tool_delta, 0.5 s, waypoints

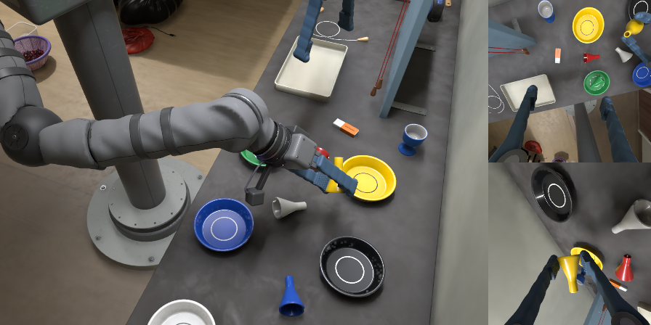R 172 614 423, 74 68 -1, -57 63 52, 42. L 156 467 666, 0 100 0, -71 0 -71, 124. Camera 727, 0 79 61, 100 0 0

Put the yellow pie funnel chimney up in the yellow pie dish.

R415499567495481572495 L500500500
